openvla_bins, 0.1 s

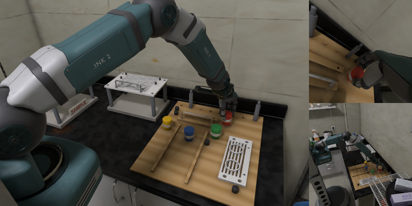R 302 47 900, 11 87 49, 70 -42 58, 33, tips 15 21 124, 24 70 125, 6 69 125. Base. Camera 601, -6 -84 -53

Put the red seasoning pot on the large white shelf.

127 117 121 128 128 128 49 128 128 128 128 128 128 128 128 128 128 128 128
